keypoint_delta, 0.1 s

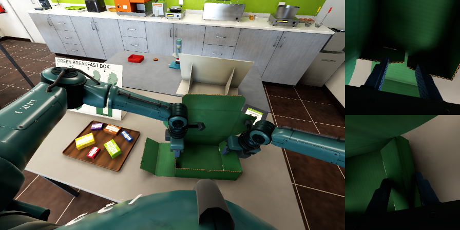R 250 554 321, -16 96 21, 98 17 -5, 44. L 21 519 324, 2 100 7, -6 7 -100, 48. Base. Head 12 45. Camera 602, 0 71 71, 100 0 0

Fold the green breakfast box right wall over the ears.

R490514502542512499521494500 L498515499498501498498499507 B500500500 E499499
